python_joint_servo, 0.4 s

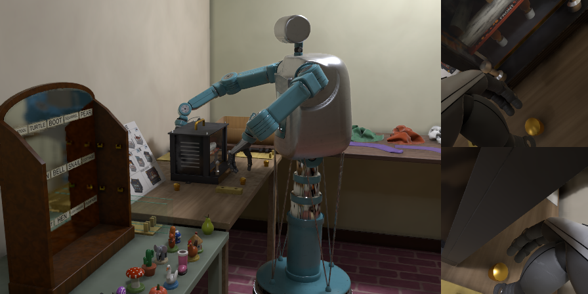R joints 81 37 -107 53 118 -43 -50, 577 -301 57, -12 -17 -98, 59 78 -21, 43, tips 15 18 124, 24 75 125, 6 76 125. L joints 63 33 -101 128 25 -81 80, 309 67 70, -19 8 -98, -91 36 21, 43, tips 15 -18 124, 24 -76 125, 6 -76 125. Torso joints 326. Base. Camera 601 2173 644, -9 -97 -22, -100 9 0
right.servo_j([1.414, 0.647, -1.864, 0.922, 2.052, -0.754, -0.880])
right.gripper.move(0.043)
right.move_thumb(0.015, 0.018, 0.124)
right.move_index(0.024, 0.075, 0.125)
right.move_middle(0.006, 0.076, 0.125)
left.servo_j([1.091, 0.572, -1.759, 2.232, 0.431, -1.419, 1.402])
left.gripper.move(0.043)
left.move_thumb(0.015, -0.018, 0.124)
left.move_index(0.024, -0.076, 0.125)
left.move_middle(0.006, -0.076, 0.125)
torso.move(0.326)
base.move(0.000, 0.000, 0.000)

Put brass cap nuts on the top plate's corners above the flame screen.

right.servo_j([1.413, 0.646, -1.863, 0.921, 2.052, -0.754, -0.880])
right.move_index(0.024, 0.076, 0.125)
left.servo_j([1.067, 0.572, -1.774, 2.203, 0.398, -1.392, 1.403])
left.move_index(0.024, -0.075, 0.125)
